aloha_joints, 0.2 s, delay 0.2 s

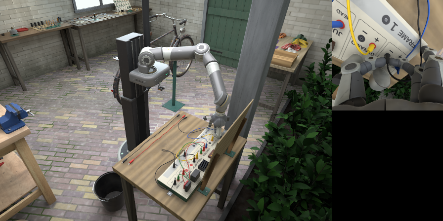R joints -29 78 -62 84 53 76 170, 676 -79 55, 0 2 -100, -51 86 1, 5, tips 0 -16 157, 30 95 176, 0 13 160, -30 96 176. Torso joints 890. Base. Camera 973 -1177 1039, -43 68 -59, 84 54 1
[-0.512, 1.368, -1.076, 1.470, 0.932, 1.326, 2.962, 0.04, 0.000, -0.016, 0.157, 0.030, 0.095, 0.176, 0.000, 0.013, 0.160, -0.030, 0.096, 0.176, 0.890, 0.000, 0.000, 0.000]

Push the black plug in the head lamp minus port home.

[-0.525, 1.324, -1.086, 1.530, 0.915, 1.325, 2.930, 0.14, 0.000, -0.024, 0.158, 0.030, 0.122, 0.159, 0.000, 0.022, 0.160, -0.030, 0.124, 0.158, 0.889, 0.000, 0.000, 0.000]
